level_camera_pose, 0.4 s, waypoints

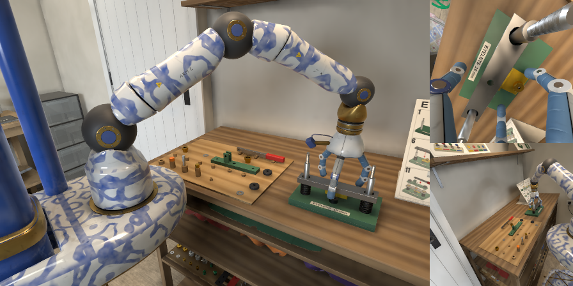R 324 387 622, -4 100 3, 60 0 80, 105, tips 0 -75 147, 47 27 147, -47 27 147. Base. Camera 464, -2 38 93, 100 6 0
R581597405496600503560500580105t500500500i500500500m500500500 B500500500

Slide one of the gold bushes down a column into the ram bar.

R581597405496600503560500580108t500505499i504502500m497502500
